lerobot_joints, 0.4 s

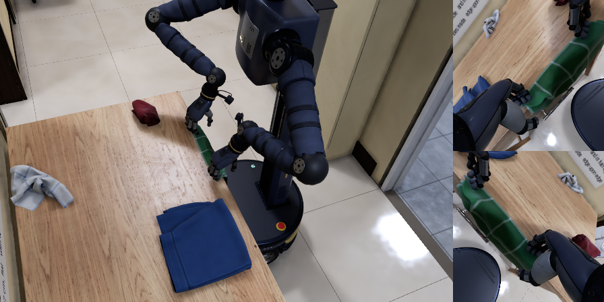R joints 69 14 -127 125 22 -80 112, 264 -6 820, -19 -6 -98, 92 33 -20, 41, tips 15 18 124, 20 73 125, 4 75 125, -12 76 122, -27 78 109. L joints 25 70 -88 138 3 -63 79, 247 224 821, -20 4 -98, -96 18 21, 39, tips 15 -19 124, 21 -73 125, 5 -74 125, -13 -75 121, -28 -77 109. Torso joints 770. Base. Camera 628 1166 2046, -25 -62 -74, -95 31 6
{"right_j1.pos": 68.5, "right_j2.pos": 13.7, "right_j3.pos": -126.6, "right_j4.pos": 125.0, "right_j5.pos": 22.1, "right_j6.pos": -80.1, "right_j7.pos": 111.9, "right_grip.pos": 42, "right_thumb_x.pos": 15.2, "right_thumb_y.pos": 18.4, "right_thumb_z.pos": 124.2, "right_index_x.pos": 20.4, "right_index_y.pos": 73.5, "right_index_z.pos": 124.9, "right_middle_x.pos": 4.4, "right_middle_y.pos": 74.8, "right_middle_z.pos": 124.9, "right_ring_x.pos": -12.3, "right_ring_y.pos": 75.8, "right_ring_z.pos": 121.9, "right_little_x.pos": -27.3, "right_little_y.pos": 77.7, "right_little_z.pos": 109.1, "left_j1.pos": 24.6, "left_j2.pos": 70.5, "left_j3.pos": -87.6, "left_j4.pos": 138.1, "left_j5.pos": 2.5, "left_j6.pos": -63.1, "left_j7.pos": 78.6, "left_grip.pos": 41, "left_thumb_x.pos": 14.9, "left_thumb_y.pos": -19.4, "left_thumb_z.pos": 124.4, "left_index_x.pos": 20.9, "left_index_y.pos": -73.4, "left_index_z.pos": 125.1, "left_middle_x.pos": 4.6, "left_middle_y.pos": -74.3, "left_middle_z.pos": 125.0, "left_ring_x.pos": -12.6, "left_ring_y.pos": -74.9, "left_ring_z.pos": 121.2, "left_little_x.pos": -27.6, "left_little_y.pos": -77.2, "left_little_z.pos": 109.1, "t1.pos": 769.8, "forward.pos": 0.0, "left.pos": 0.0, "turn_left.pos": 0.0}

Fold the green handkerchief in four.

{"right_j1.pos": 71.9, "right_j2.pos": 15.0, "right_j3.pos": -125.3, "right_j4.pos": 120.8, "right_j5.pos": 26.1, "right_j6.pos": -74.0, "right_j7.pos": 108.0, "right_grip.pos": 45, "right_thumb_x.pos": 15.3, "right_thumb_y.pos": 18.4, "right_thumb_z.pos": 124.2, "right_index_x.pos": 20.4, "right_index_y.pos": 76.9, "right_index_z.pos": 126.0, "right_middle_x.pos": 3.4, "right_middle_y.pos": 75.8, "right_middle_z.pos": 125.8, "right_ring_x.pos": -12.3, "right_ring_y.pos": 75.9, "right_ring_z.pos": 121.9, "right_little_x.pos": -26.8, "right_little_y.pos": 76.9, "right_little_z.pos": 109.0, "left_j1.pos": 29.2, "left_j2.pos": 69.1, "left_j3.pos": -85.1, "left_j4.pos": 134.0, "left_j5.pos": 10.8, "left_j6.pos": -61.0, "left_j7.pos": 74.1, "left_grip.pos": 42, "left_thumb_x.pos": 15.1, "left_thumb_y.pos": -19.6, "left_thumb_z.pos": 124.4, "left_index_x.pos": 21.4, "left_index_y.pos": -75.5, "left_index_z.pos": 125.4, "left_middle_x.pos": 4.7, "left_middle_y.pos": -74.5, "left_middle_z.pos": 125.0, "left_ring_x.pos": -12.3, "left_ring_y.pos": -74.2, "left_ring_z.pos": 121.8, "left_little_x.pos": -27.5, "left_little_y.pos": -77.3, "left_little_z.pos": 109.1, "t1.pos": 768.9, "forward.pos": 0.0, "left.pos": 0.0, "turn_left.pos": 0.0}
